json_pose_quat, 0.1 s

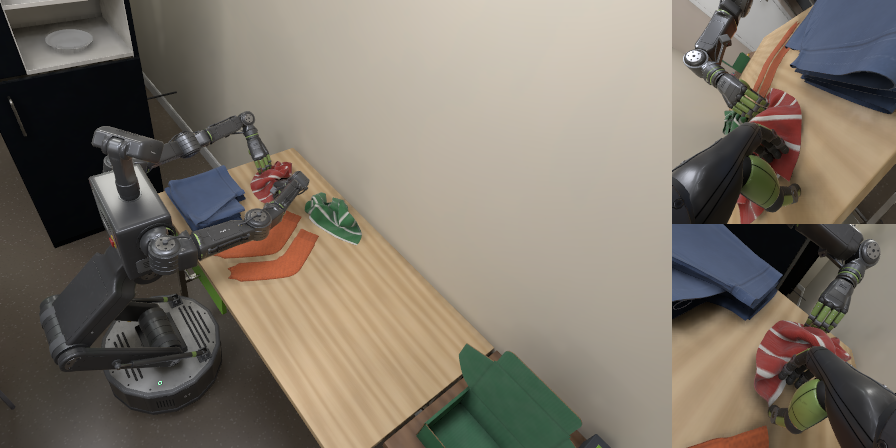R 604 34 836, -1 0 -100, 2 100 0, 39, tips 15 20 124, 21 74 126, 4 74 126, -12 74 121, -28 77 109. L 629 261 840, 20 -10 -97, 19 98 -6, 46, tips 15 -16 124, 21 -78 126, 4 -78 125, -12 -78 122, -27 -81 109. Base. Camera -173 -1160 2217, 48 51 -72, 81 -57 14
{"right": {"position": [0.604, 0.034, 0.836], "rotation": [0.004, -0.012, -1.000, 0.000], "gripper": 0.039, "thumb": [0.015, 0.020, 0.124], "index": [0.021, 0.074, 0.126], "middle": [0.004, 0.074, 0.126], "ring": [-0.012, 0.074, 0.121], "little": [-0.028, 0.077, 0.109]}, "left": {"position": [0.629, 0.261, 0.840], "rotation": [0.105, 0.092, 0.989, -0.040], "gripper": 0.046, "thumb": [0.015, -0.016, 0.124], "index": [0.021, -0.078, 0.126], "middle": [0.004, -0.078, 0.125], "ring": [-0.012, -0.078, 0.122], "little": [-0.027, -0.081, 0.109]}, "base": [0.000, 0.000, 0.000]}

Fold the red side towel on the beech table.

{"right": {"position": [0.603, 0.034, 0.831], "rotation": [0.004, -0.012, -1.000, 0.001], "thumb": [0.015, 0.019, 0.124], "little": [-0.027, 0.077, 0.109]}, "left": {"position": [0.630, 0.261, 0.836], "gripper": 0.047, "middle": [0.004, -0.077, 0.125], "ring": [-0.012, -0.079, 0.122], "little": [-0.028, -0.080, 0.109]}}
